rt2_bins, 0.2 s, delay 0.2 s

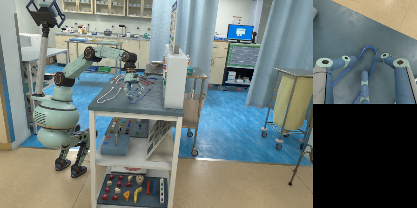R -159 -718 888, -30 -32 -90, -38 90 -20, 45, tips 0 -28 138, 28 16 144, -27 15 143. Base. Camera -1361 -1421 1336, 86 39 -33, 43 -90 7

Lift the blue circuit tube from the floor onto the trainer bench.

0 128 128 128 128 128 128 150 128 124 130 130 129 129 126 129 129 128 128 128
